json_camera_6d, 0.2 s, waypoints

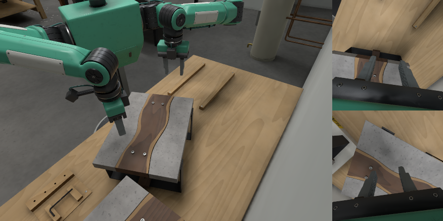R -144 46 631, 6 72 69, -41 -61 68, 47. L 32 -158 818, 5 73 69, 97 11 -20, 50. Base. Camera 1471, -5 -72 -69
{"right": {"position": [-0.144, 0.046, 0.631], "rotation": [-0.910, 0.322, -0.261, -0.410, -0.613, 0.675], "gripper": 0.047}, "left": {"position": [0.032, -0.158, 0.818], "rotation": [0.218, -0.678, 0.702, 0.974, 0.111, -0.195], "gripper": 0.050}, "base": [0.000, 0.000, 0.000]}

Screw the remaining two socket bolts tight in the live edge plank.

{"right": {"position": [-0.167, 0.028, 0.637], "rotation": [-0.844, 0.399, -0.357, -0.533, -0.565, 0.629], "gripper": 0.050}, "left": {"position": [0.041, -0.175, 0.825], "rotation": [0.141, -0.685, 0.714, 0.988, 0.057, -0.140], "gripper": 0.050}, "base": [-0.001, 0.001, 0.000]}
